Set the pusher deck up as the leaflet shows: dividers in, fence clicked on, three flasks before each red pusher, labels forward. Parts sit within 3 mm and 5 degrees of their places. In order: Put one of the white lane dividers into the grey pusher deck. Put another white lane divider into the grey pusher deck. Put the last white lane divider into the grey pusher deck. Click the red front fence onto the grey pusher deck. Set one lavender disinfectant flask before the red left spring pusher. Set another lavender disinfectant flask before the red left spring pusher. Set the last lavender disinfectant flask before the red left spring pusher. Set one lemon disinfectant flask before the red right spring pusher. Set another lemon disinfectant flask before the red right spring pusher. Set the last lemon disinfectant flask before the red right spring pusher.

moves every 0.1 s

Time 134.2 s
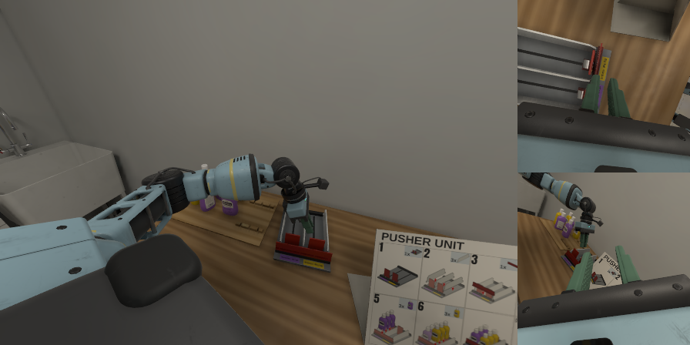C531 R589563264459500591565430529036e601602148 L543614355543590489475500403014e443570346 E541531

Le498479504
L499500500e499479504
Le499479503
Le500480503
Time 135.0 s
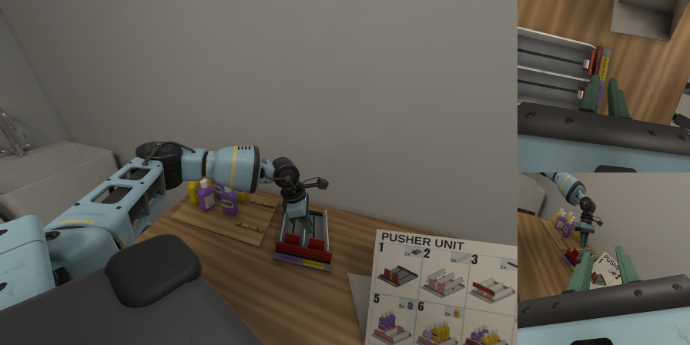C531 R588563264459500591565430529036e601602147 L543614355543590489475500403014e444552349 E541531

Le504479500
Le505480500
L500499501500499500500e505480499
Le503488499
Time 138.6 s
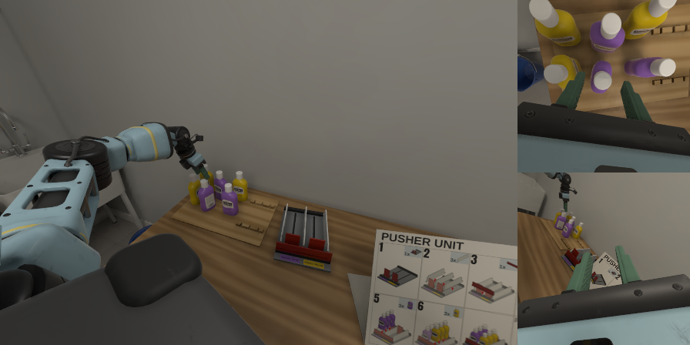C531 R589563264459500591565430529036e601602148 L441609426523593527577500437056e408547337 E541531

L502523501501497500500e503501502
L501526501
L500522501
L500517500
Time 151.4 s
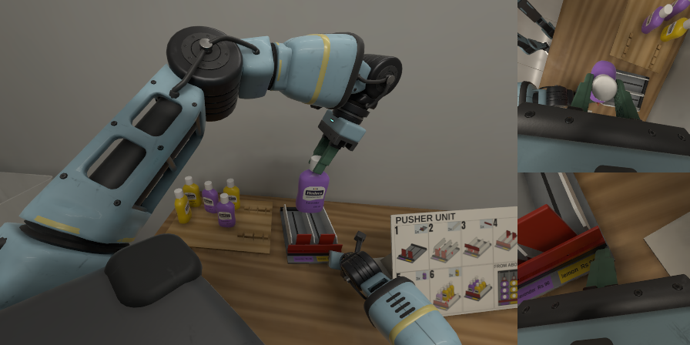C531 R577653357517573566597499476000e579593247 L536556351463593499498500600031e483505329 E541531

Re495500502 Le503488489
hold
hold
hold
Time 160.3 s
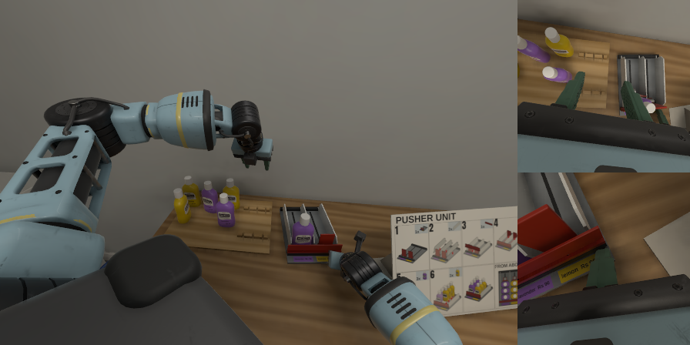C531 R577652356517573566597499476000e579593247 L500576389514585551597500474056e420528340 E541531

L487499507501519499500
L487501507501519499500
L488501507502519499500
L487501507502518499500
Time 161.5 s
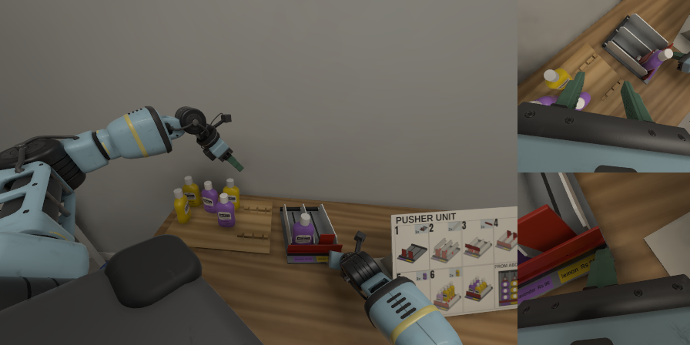C531 R577652356517573566597499476000e579593247 L482579396554580527545500410056e397545330 E541531

L486520505501519498500
L485528505501519499500
L485533505501519499500
L485536505500519499500e505499504
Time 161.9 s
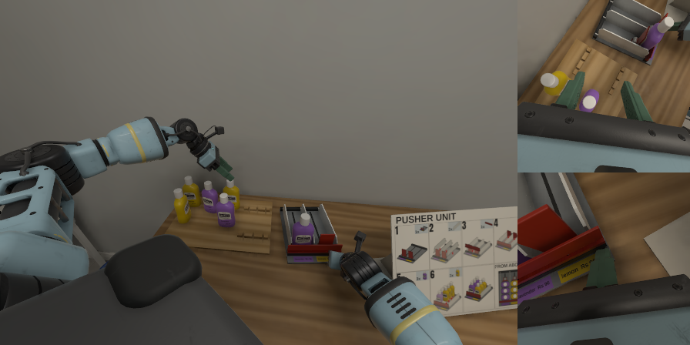C531 R577652356517573566597499476000e579593247 L476591397561578511518500402056e396547329 E541531

L485537505500518499500e509497507
L485536505501518498500e512500509
L487533504500516499500e513503509
L490524503500512499500
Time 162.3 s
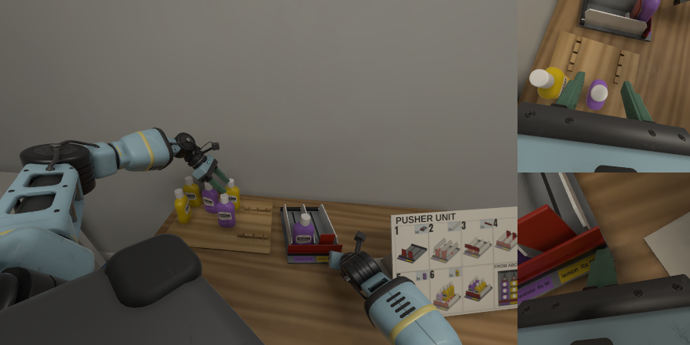C531 R577653357517573566597499476000e579593247 L470605399564577496493500400056e401548333 E541531

L495514502500508500500
L498506501
hold
hold
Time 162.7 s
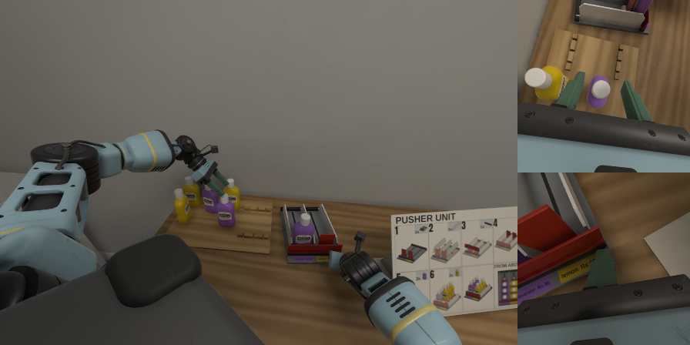C531 R577653357517573566597499476000e579593247 L469607399564577492488500401056e404548335 E541531

L500513501
L501525500
L501529500
L500525501501500500500
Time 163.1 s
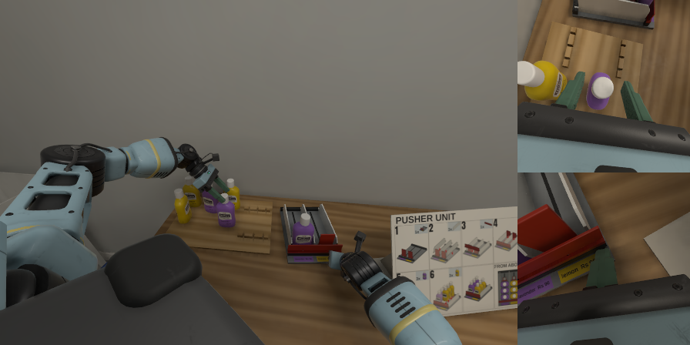C531 R577653357517573566597499476000e579593247 L470616399564577492489500401056e405550336 E541531

L500520501
L500515501
L500508501
hold
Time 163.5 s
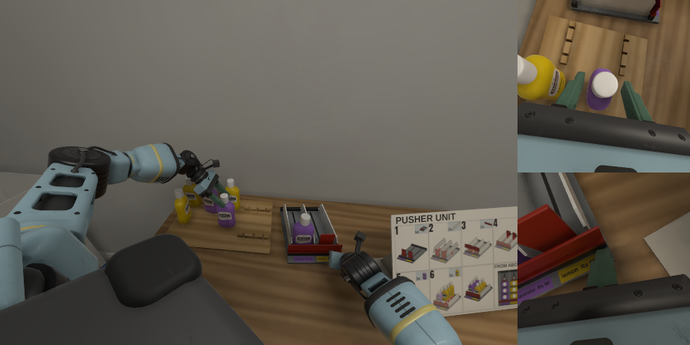C531 R577653357517573566597499476000e579593247 L469621399564577493489501401056e406551336 E541531

hold
L501501501500500500460
L501501501500500500460
L500501502499500500460
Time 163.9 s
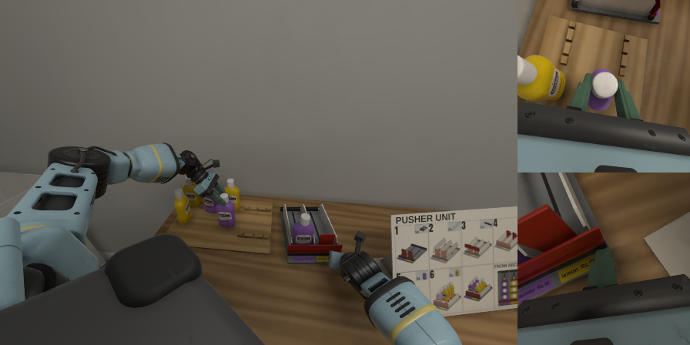C531 R577653357517573566597499476000e579593247 L470621399564577493489501401034e406551336 E541531

L500501502499500500466
hold
hold
L505493491
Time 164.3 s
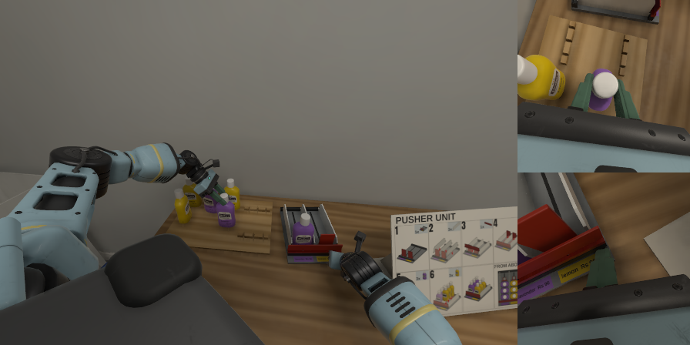C531 R577653357517573566597499476000e579593247 L470621398564577493489500401031e407551337 E541531

L510486480500499500500
L516485467
L520490457500499499500
L522493451499499499500
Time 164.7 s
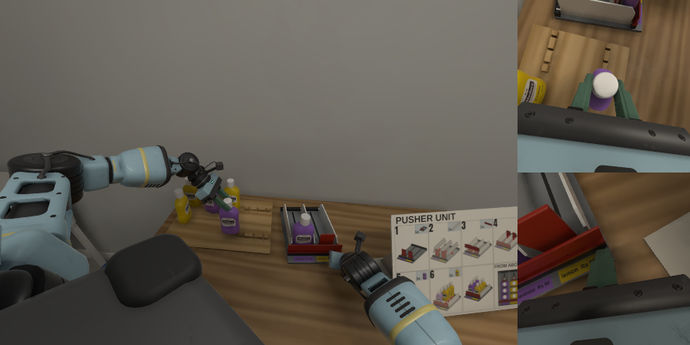C531 R577653357517573566597499476000e579593247 L476616383564577495491501400031e397551329 E541531

L522494451499499499500
L524495452499499499500
L525495453
L528493455499499500500
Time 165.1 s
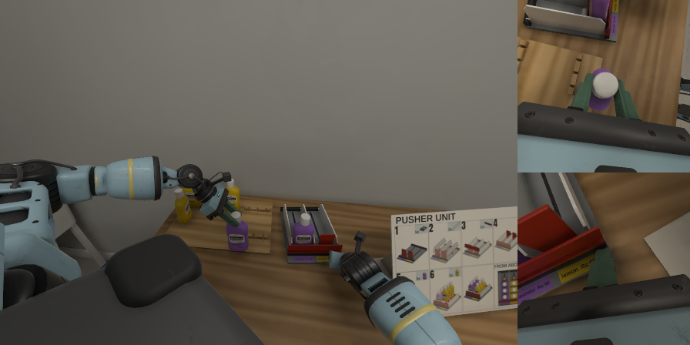C531 R577653357517573566597499476000e579593247 L486614362564577496492501400031e390553323 E541531

L529493456
L532492457499499500500
L535492460499498499500
L540492467499498499500
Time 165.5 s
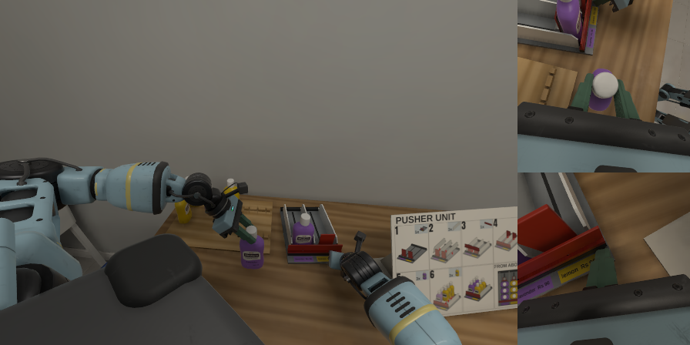C531 R577653357517573566597499476000e579593247 L501610344564577497495501400031e392552325 E541531

L545491475499498500500e533489529
L550490488499498500500e545482534
L552489500500497500500e550480533
L550491511e550486527
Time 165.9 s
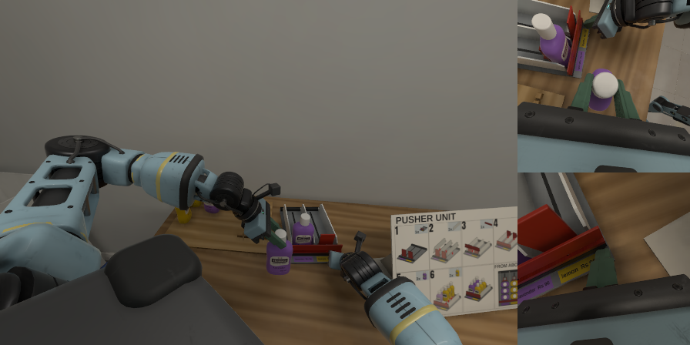C531 R577652356517573566597499476000e579593247 L521606339564577499498500400031e409545338 E541531

L549490520500497500500e549488522
L547491527e547489517
L543494529500498500500e543492513
L534492526
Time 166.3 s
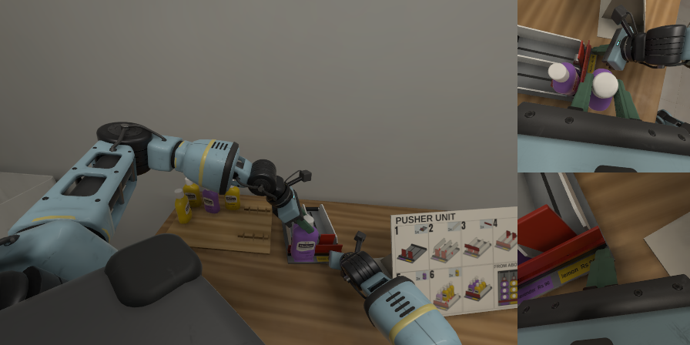C531 R577653357517573566597499476000e579593247 L539603349564577500500500400031e429541346 E541531

L523496518500498500500
L511498511
hold
L500500502
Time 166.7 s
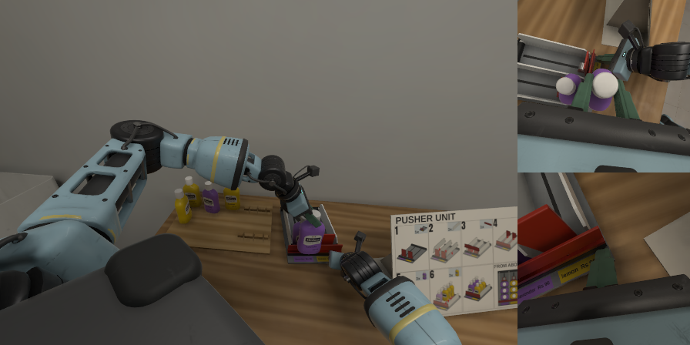C531 R577653357517573566597499476000e579593247 L545602353564577501502500400031e436541348 E541531

hold
hold
L499501504500501500500
L498503507501501500500
L498505513
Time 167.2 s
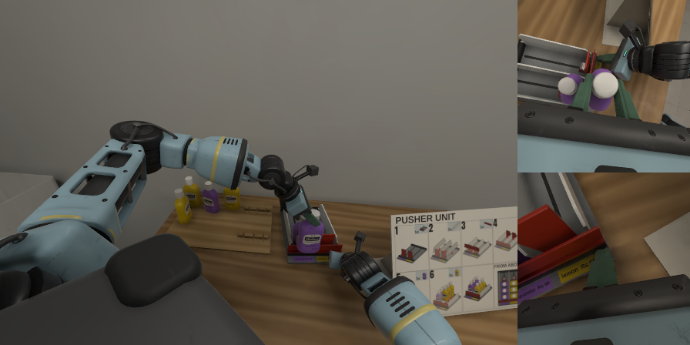C531 R577653357517573566597499476000e579593247 L545602355564577501501501400031e435541348 E541531

L499506518
L500506522
L500506524
L499507528
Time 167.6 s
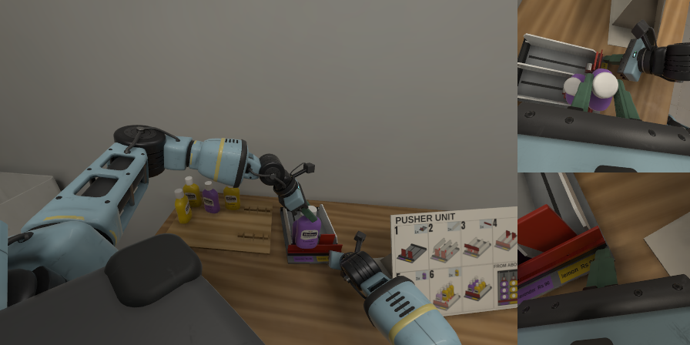C531 R577653357517573566597499476000e578593248 L545604362564577499501498400031e436544348 E541531

L499507529
L498508527
L499506524
L499504517
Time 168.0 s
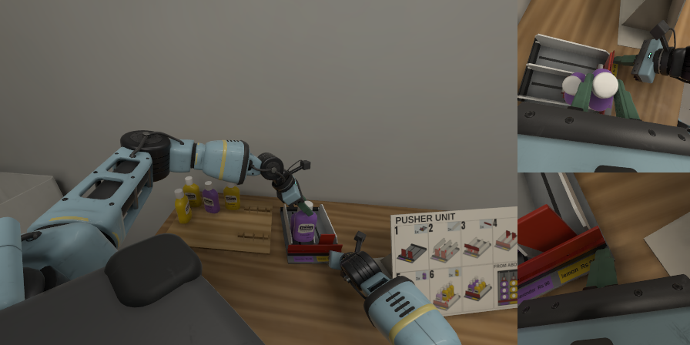C531 R577653357517573566597499476000e579593247 L545607370564577499500498400031e438547349 E541531

L500501510
hold
hold
hold
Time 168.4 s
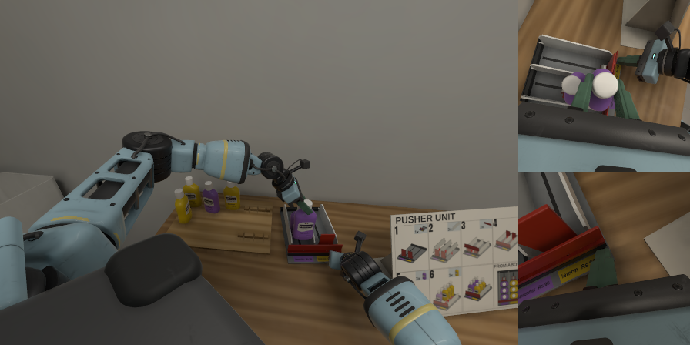C531 R577653357517573566597499476000e578593248 L545607372564577499501498400031e438547349 E541531

L499510504
L499519503
L499526503e504505501
L499525503
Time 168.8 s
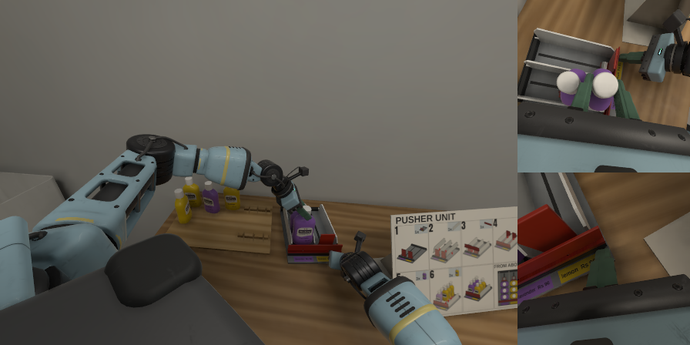C531 R577653357517573566597499476000e579593247 L545615371564577499501498400031e439549349 E541531

L499522501
L499514498
L500509497
L500507497
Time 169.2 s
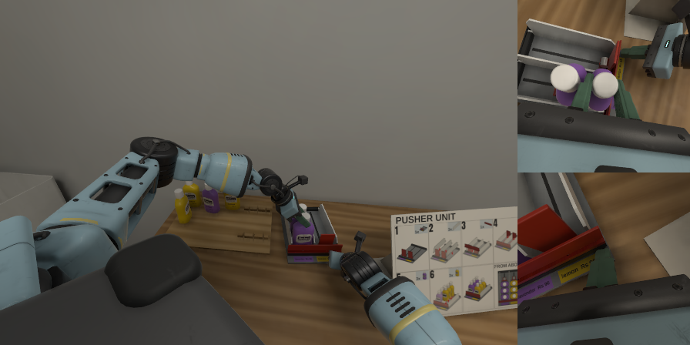C531 R577653357517573566597499476000e579593247 L544620370564577501501500400031e440551349 E541531

L500505499
hold
hold
L500503500500500501510
L500503500500500501509
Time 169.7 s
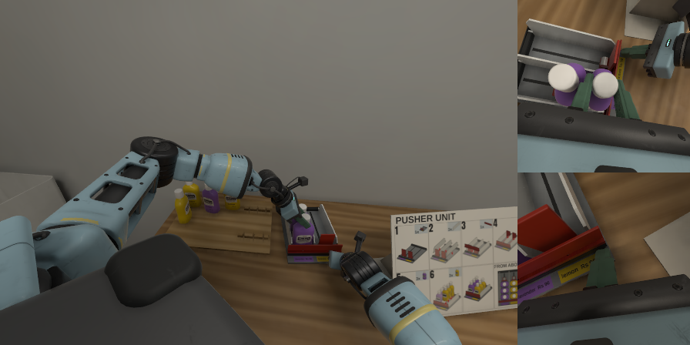C531 R577653357517573566597499476000e579593247 L544621369564577502501501400035e440551349 E541531

hold
hold
R500502499 L501492501
R500487499 L501478502
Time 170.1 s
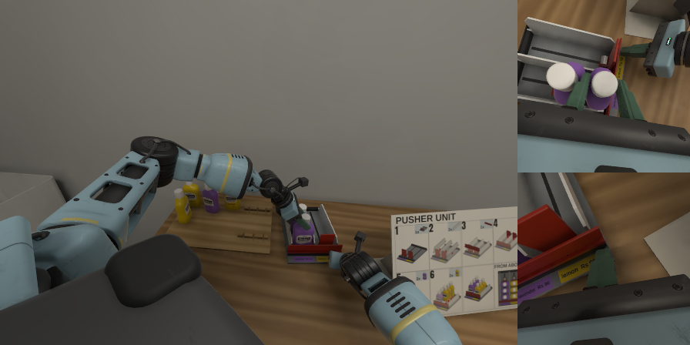C531 R577653356517574566597499476000e579593247 L544620369564577501501501400040e440550348 E541531

R498468495 L501463502
R496453488501499500500 L500455499
R493452481501498500500 L500458498
R492453477501498500500 L500468500
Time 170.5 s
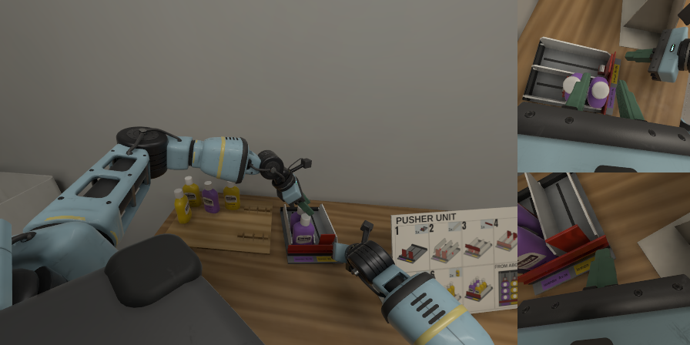C531 R575636352516573566597500477000e589590243 L544602369564577502501501400040e436544348 E541531

R490451476502497500500 L501480500e499490499
R490451475502497500500 L500492500e499493499
R491451474502498500500
R491451474502498500500
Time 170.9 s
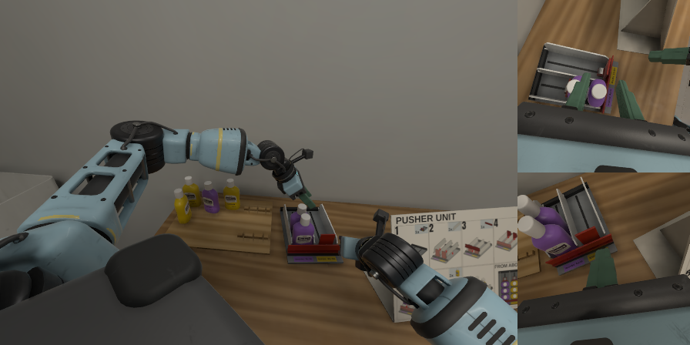C531 R572617343514571569598500480000e600585237 L544597369564577502501501400040e436541347 E541531

R491452474502497499500
R490451475
R490451475501498500500e513478497
R490451475502497500500
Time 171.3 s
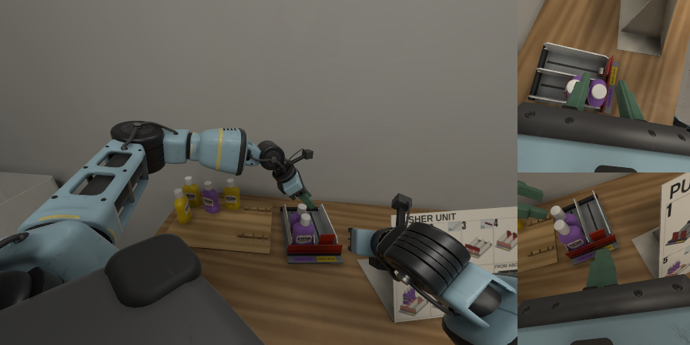C531 R567593331512568572599500483000e606578234 L544597369564577502501501400040e436541347 E541531

R491451475502497500500
R491452475502498500500
R491451475502498499500
R490452475501498499500
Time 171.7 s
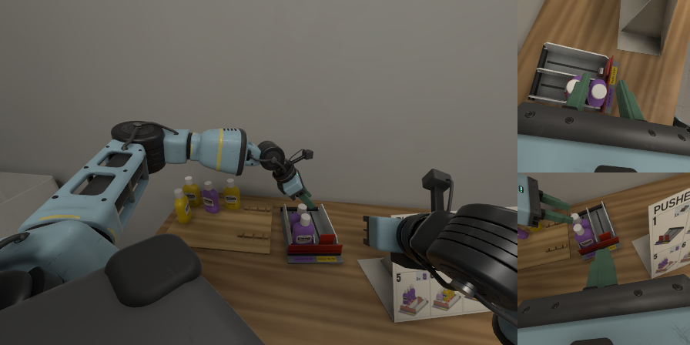C531 R563572320510566575599500487000e610569234 L544597369564577502501501400040e436541347 E541531

R492457478501498500500
R494467484501498500500
R496480490
R498491496
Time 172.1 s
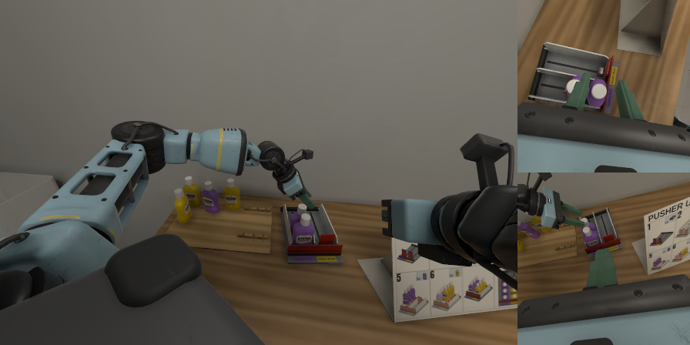C531 R560557313508564576599500489000e611561235 L544597369564577502501501400040e436541347 E541531

hold
hold
hold
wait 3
L500500499
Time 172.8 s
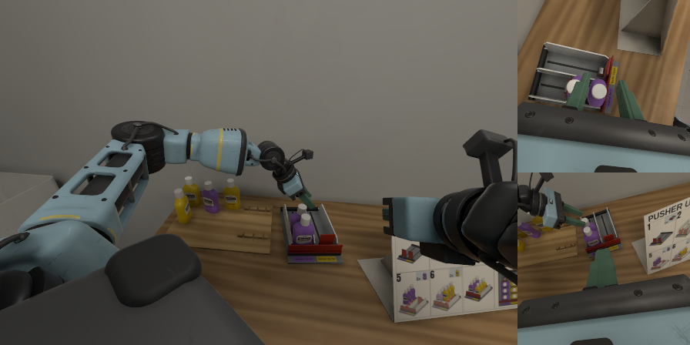C531 R560557313508564576599500489000e611560235 L544597369564577502501501400040e436541347 E541531

hold
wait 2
B499501499
B496506497
B491512494
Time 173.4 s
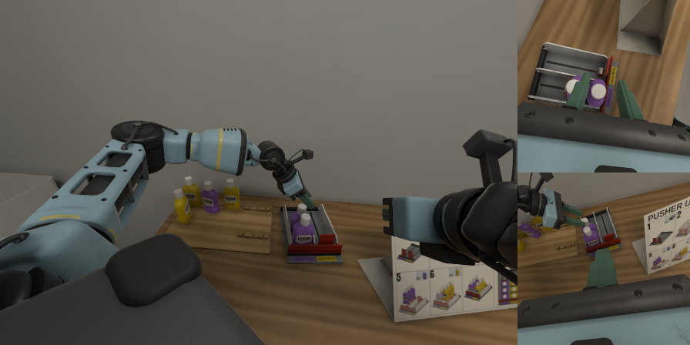C531 R560557313508565576599500489000e610560235 L544597369563577502501501400040e435541347 E541531

B486519491
B482525488
B479530486
B476533484
